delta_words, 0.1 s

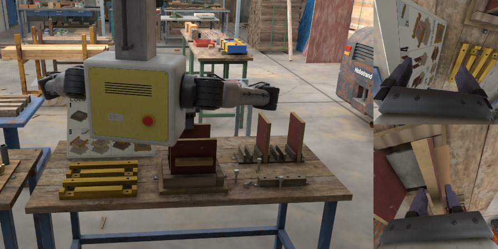R 19 609 1597, 4 100 0, -9 0 100, 40. L -261 538 1754, 14 99 1, 11 0 -99, 94. Camera 826, 1 36 93, 100 -2 0

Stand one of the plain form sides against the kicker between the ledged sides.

R right 20 up 25 away 8 cw 3 L right 0
